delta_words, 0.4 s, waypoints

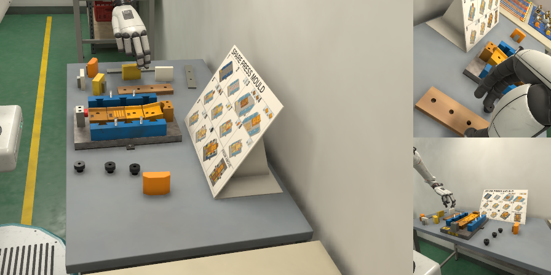R -200 630 1553, 12 99 0, 35 -4 -93, 52, tips 21 30 177, 33 106 178, 9 100 178, -14 57 94, -31 56 85. Base. Camera 750, 3 52 85, 100 -6 0

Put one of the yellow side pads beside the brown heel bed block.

R left 44 down 13 away 95 tipnear 2 ccw 2 tipleft 6 close 12t500504500i500490500m500497500r500499500l500500500 B500500500
